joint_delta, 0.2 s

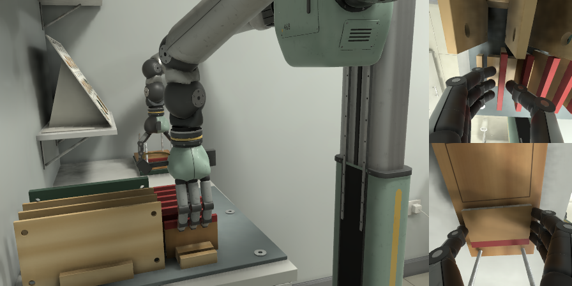R joints 75 69 -104 93 -61 -7 -67, 456 -451 911, 2 2 -100, -100 0 -2, 100, tips 0 -63 145, 23 55 146, 0 55 146, -23 55 146. L joints 92 40 -122 101 -59 -4 -120, 494 237 945, 0 -1 -100, 2 -100 0, 16, tips 0 18 145, 23 -16 147, 0 -16 147, -23 -16 146. Torso joints 890. Base. Camera 640 908 1236, -28 -94 -21, -96 29 -3

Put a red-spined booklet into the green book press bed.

R498499500499503499500485t500513502i500493501m500493501r500494501 L500501500501500500500499t500500500i500500499m500500499r500500500 B500500500
